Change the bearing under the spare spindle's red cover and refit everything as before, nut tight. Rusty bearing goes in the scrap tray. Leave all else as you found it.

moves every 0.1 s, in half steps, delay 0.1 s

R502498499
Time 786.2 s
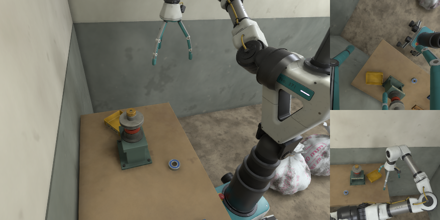C539 R512585450500600500542500409175t500404700i583548700m417548700e577526509

R502494494
R499492489
R496486482t500506500i495497500m505497500
R494484476t500512500i490494500m510494500
R494484478t500512500i490494500m510494500
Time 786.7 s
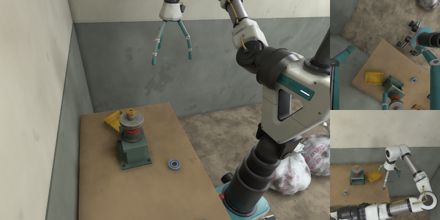C539 R511584449500600500542500409175t500406700i582547700m418547700e576526508

R498488485t500511500i491495500m509495500
Rt500511500i490495500m510495500
Rt500511500i491495500m509495500
Rt500511500i491495500m509495500
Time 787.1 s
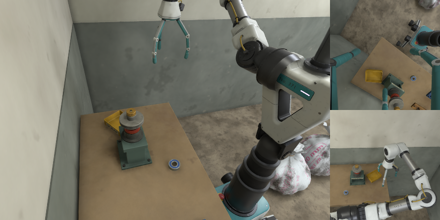C539 R510582446500600500542500409143t500423700i568539700m432539700e574523506

Rt500511500i491494500m509494500
Rt500511500i491494500m509494500
Rt500511500i490494500m510494500
R504496499t500511500i490495500m510495500
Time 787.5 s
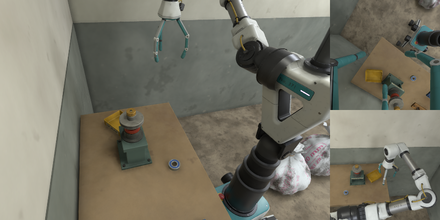C539 R510582446500600500542500409114t500438700i556532700m444532700e574523506

R505494497t500511500i490495500m510495500
Rt500512500i490494500m510494500
Rt500512500i490494500m510494500
Rt500512500i490494500m510494500
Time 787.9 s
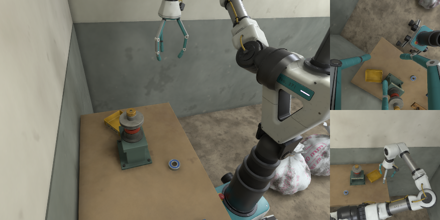C539 R510582446500600500542500409085t500453700i543525700m457525700e574523506

Rt500512500i489494500m511494500
Rt500505500i489494500m511494500
Rt500506500i495497500m505497500
Rt500502499
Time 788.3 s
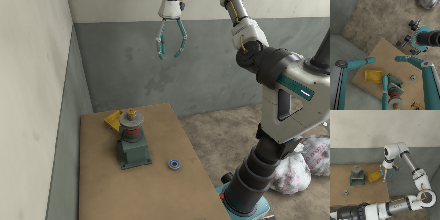C539 R511582446500600500542500409055t500467700i529517700m471517700e574523506

Rt500512497i488493496m512493496
R502498501t500505499i493496498m507496498
R499500504498502501500t500511498i485491496m515491496
R496502507496504501500t500494502i506503502m494503502e498530516
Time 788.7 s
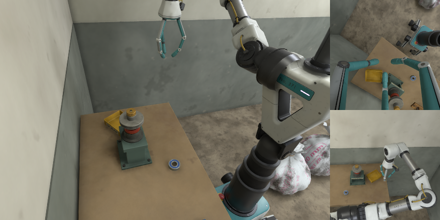C539 R510582446500600500542500409033t500476698i520511697m480511697e574523506

R491506512493508502500e494544523
R488512515491510502500e489556526
R483516518489512501500e486568529
R478520519487514501500e482576528
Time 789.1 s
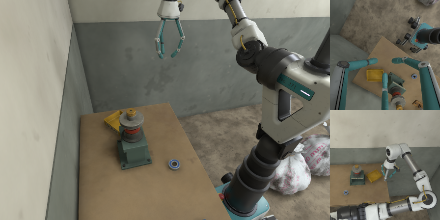C539 R509583448499600497538497408044t500471700i525514699m475514699e574528509

R471526517487514501500e474586528
R466530512485514500500e467594524
R462534504485514500500e459602520
R456538494486514498500e447602511
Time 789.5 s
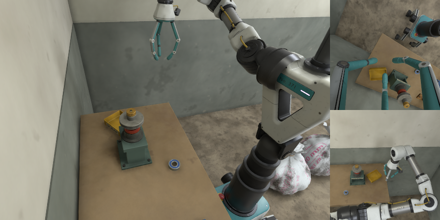C539 R504587450499599489531490405045t500470700i525514699m475514699e570541513

R451540481488512497500e435602501
R447538467488510497500e423596488
R445536450491508495500e415588477
R444532431491506495500e406576465
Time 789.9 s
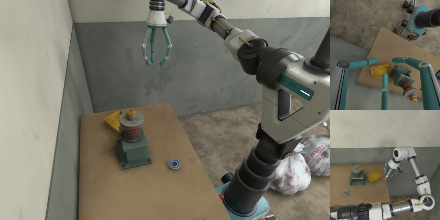C539 R496594448499598481524482405045t500470700i525514699m475514699e560558514

R447526413493502494500
R450518393494500492500e390556438
R458510379496498493500e393528428
R465500367500496492500e397502421
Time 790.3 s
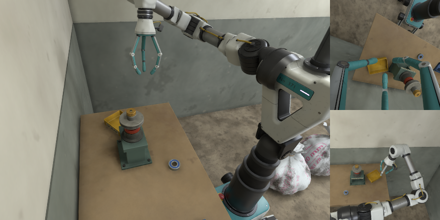C539 R487599436502597476521476405045t500470700i525514699m475514699e542572506

R474490358504494493500e399486413
R482482359507494496500e403478406
R490476365511494497500e414466405
R498470375513494499500e427454408
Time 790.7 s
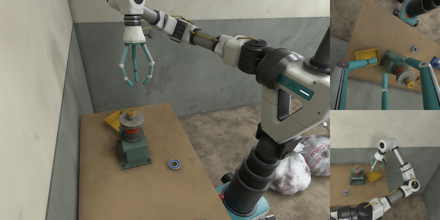C539 R482599414508597477522476405045t500470700i525514699m475514699e524571491

R501466386516496502500e439444411
R504464398517498505500e452436417
R505466410517500507500e461434421
R508466423516500509500
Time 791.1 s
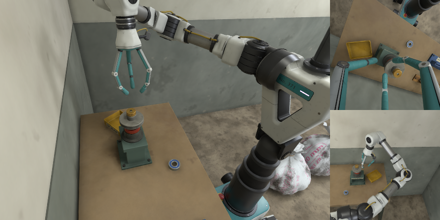C539 R481595395508599486525485404045t500470700i525514699m475514699e513562475

R509468436516502510500
R508472448514502510500
R505476460512502509500e494454461
R505480472509502506500e499456473
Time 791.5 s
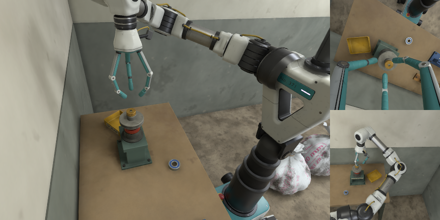C539 R482590384503600496525495403045t500470700i525514699m475514699e508553463

R505484483e504464486
R505490491503502503500
hold
hold
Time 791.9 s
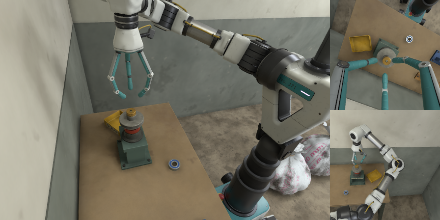C539 R482587381500600500524500403045t500470700i525514699m475514699e508547459

hold
R501508488500512500500e501496498
R499520479500526500500e503486497
R500540477500534500500e506482502
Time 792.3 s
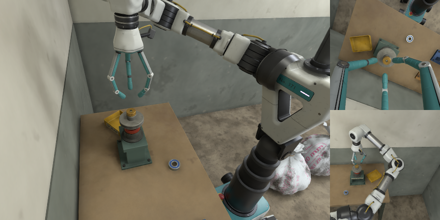C539 R482588380500600500523500403045t500470700i525514699m475514699e508546459

R502556486500532500500e507492512
R503568495500530500500
R502574501500528500500
R500562500500528500500
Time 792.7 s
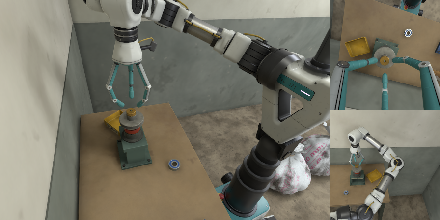C539 R481596378500600500505500400045t500470700i525514699m475514699e508544459

R502544499500526500500t500503500i498499500m502499500
R504524499499526502500t500509500i493496500m507496500
R504510499499526502500t500502500i498499500m502499500
Rt500507498i491495498m509495498
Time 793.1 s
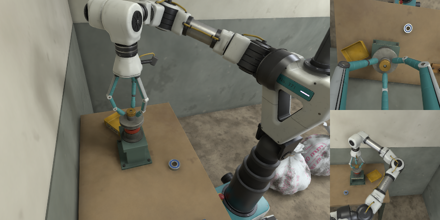C539 R481605378500600500489500401039t500474700i523513699m477513699e508548460

R502500499500510500500t500505500i497499500m503499500
Rt500504501i497498501m503498501
Rt500501500i498499500m502499500
Rt500507497i489494496m511494496
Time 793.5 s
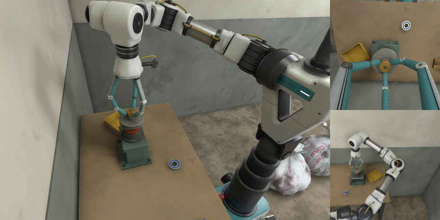C539 R481605378500600500481500402029t500479700i518510700m481511700e508548461

Rt500513495i482490493m518489493
Rt500515494i480489492m519489492
R504496499500498500500t500514495i481490493
R502496499500486500500m518488493
R504496499500470500500t500513496
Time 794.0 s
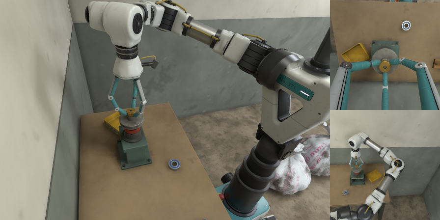C539 R481606378500600500481500402026t500481698i517509698m484510698e508548461

R504496499500460500500
R504496499500456500500
R502496499500458500500m520491493
R502496499500460500500i485487493
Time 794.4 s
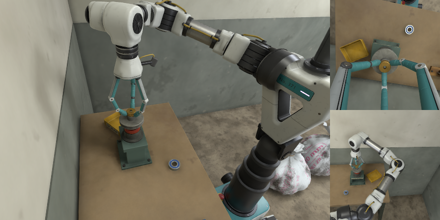C539 R481606378500600500500500400025t500481698i515511698m482508699e508549461

R502496499500464500500m522494492
R502496499500466500500i487484493m523496492
R502496499500466500500
R502496499500466500500i488482493m524498493
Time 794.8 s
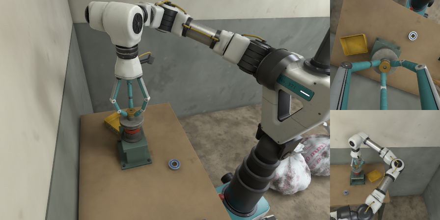C539 R481606378500600500521500402025t500481698i513513698m481506698e508549461

R502496499500468500500
R502496499500472500500
R504496499500474500500
R504496499500476500500e502500507
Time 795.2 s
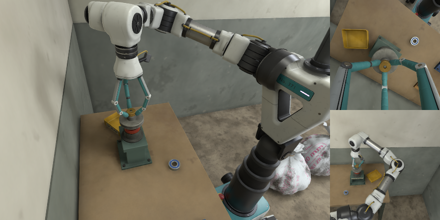C539 R481605378500600500538500407025t500481698i517510698m484509698e507550461

R506496500500476500500i481487492m518493493
R506496500500474500500
R506496500500452500500
R506496500500424500500
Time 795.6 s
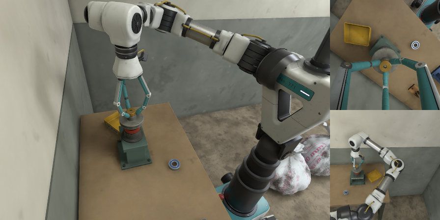C539 R481605378500600500550500414025t500481698i518508698m485510698e507549461

R506496500500394500500
R506496500499376502500i480488492m517492493e499510502
R506496502499364502500
R504496501499360502500
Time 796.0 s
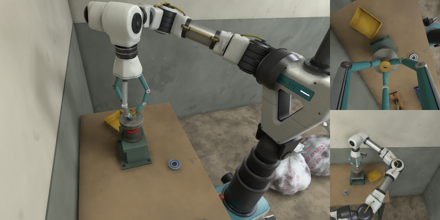C539 R481605377500600500586500448025t500481698i518509698m485510698e507551460

R504496501500358500500
R504496501502358501500e496508499
R504496501502358501500
R504496501500358500500
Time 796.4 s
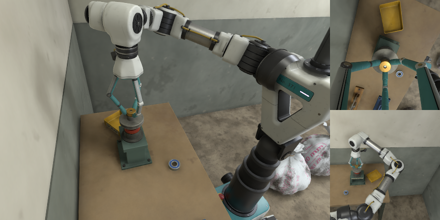C539 R481605378500600500597500525025t500481698i517509698m484510698e507553460

R502496501500358500500
R502496501500358500500e499506502
R502496499500358500500
R502496499500358500500
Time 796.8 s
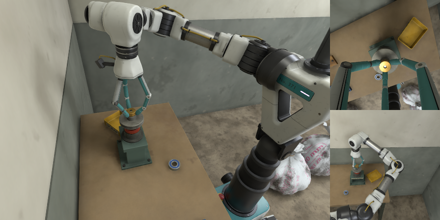C539 R481605378500600500550500587025t500481698i517509698m484510698e506554460

R502496499500358500500
R502496499500358500500
R502496499500358500500
R502496499500358500500e501504504
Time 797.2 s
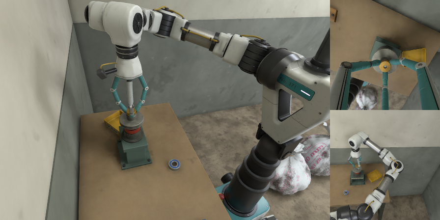C539 R481605378500600500473500596025t500481698i517509698m484510698e506555460

R502496499500358500500
R502496499500358500500
R502496499500358500500
R502496499500358500500
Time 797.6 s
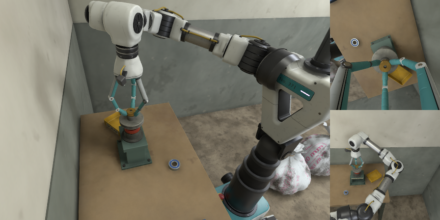C539 R481605378500600500412500547025t500481698i517509698m484510698e506556460

R503496497500358500500
R503496497500358500500t500509498i485491495m514494496e499508502
R503496497500358500500t500503500i495497499m505498499
R505496497500364500500t500499500i501500500m500501500
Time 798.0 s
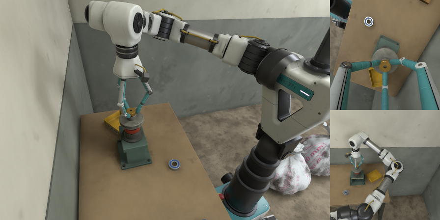C539 R481605378500600500405500470026t500481698i517510698m484509698e505557459

R504496499500402500500i502500500m500501500
Rt500498499m499501499
R502498499500480500500t500498500i502501500m499501500
Rt500498500i502501500
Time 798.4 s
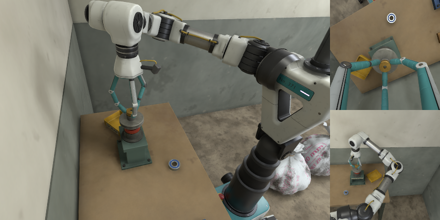C539 R481605378500600500439500421030t500479698i519510699m481510699e505558459

Rm500501500
Rt500499500i501501500m498502500
R504498499500526500500t500498501i501501501
R504498499500570500500t500498501i502501501m497501501e503494505
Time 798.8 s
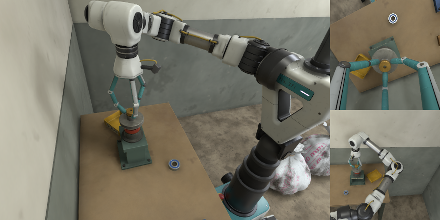C539 R481605378500600500441500419034t500477698i521512699m480512699e505558459

R504498499500612500500t500498501
R502496499500636500500i501501500
R502496499500644500500t500499500
R502496499500646500500
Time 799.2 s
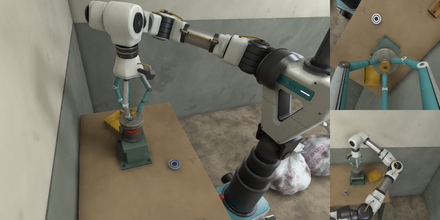C539 R481605378500600500406500466039t500474699i523513700m478513700e505557459

R502498499500646500500e503494505
R504498499500646500500
R504498501500648500500
R504498501500648500500
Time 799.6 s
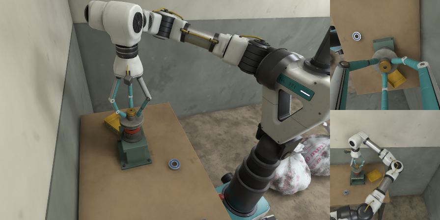C539 R481605378500600500411500546039t500474699i523513700m478513700e506556459

R502496499500648500500e504492507
R502496499500648500500
R502496499500648500500
R504498499500648500500
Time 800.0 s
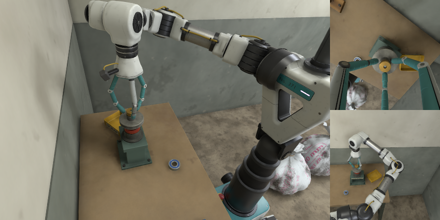C539 R481605378500600500474500597039t500474699i523513700m477513700e506555460

R502498499500646500500
R502498499502646501500
R502498499502646501500e503488505
R502498499500648500500
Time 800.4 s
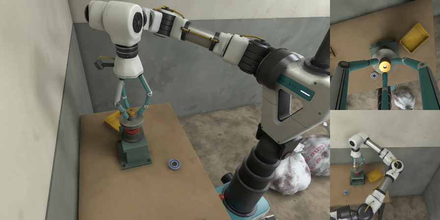C539 R481605378500600500554500584039t500474699i523513700m477513700e506554460

R502498499500648500500
R504496499500648500500
R504496499500648500500
R504498499500648500500e505490505
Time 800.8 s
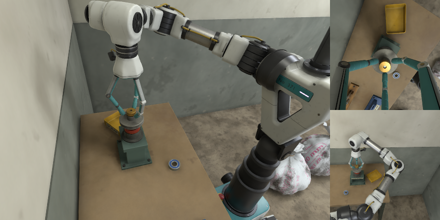C539 R481605378500600500599500517039t500474699i523513700m477513700e507552460

R502498499500648500500
R502498499500646500500
R502498499500646500500
R502498499500646500500
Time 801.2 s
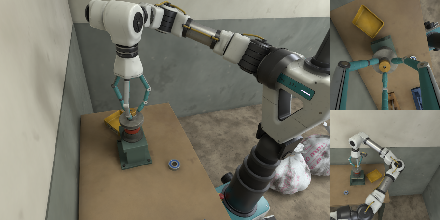C539 R481605378500600500579500439039t500474699i523513700m477513700e507550461

R502496499500648500500t500504500i496498500m505498500e505486503
R504496499500648500500
R504496499500598500500t500504500i496498500m505497500
R502498499500510500500t500504500i496498500m503498500
